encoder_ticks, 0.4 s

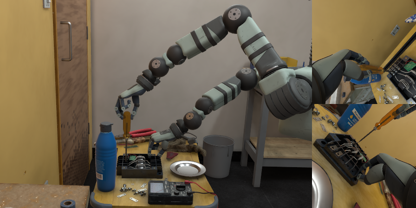R joints 88 -19 61 61 18 21 -59, 523 265 31, 22 22 -95, 64 70 31, 7, tips 13 25 104, 13 51 106, 6 38 53, -9 36 46. L joints 143 -10 -23 101 7 -16 26, 548 382 209, -9 16 -98, -76 -65 -4, 16, tips 12 -25 104, 20 -51 105, 5 -56 105, -9 -36 47. Torso joints 549. Camera -260 1230 566, 61 -75 -26, -77 -63 3
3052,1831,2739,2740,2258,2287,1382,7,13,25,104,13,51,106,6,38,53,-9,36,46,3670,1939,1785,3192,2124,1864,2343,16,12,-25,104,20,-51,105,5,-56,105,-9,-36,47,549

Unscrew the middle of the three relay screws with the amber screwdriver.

3048,1830,2736,2735,2254,2286,1380,0,15,45,97,18,26,94,5,38,53,-9,36,46,3731,2153,1685,3209,1727,1969,1698,2,14,-43,97,19,-47,104,5,-42,99,-9,-36,47,549
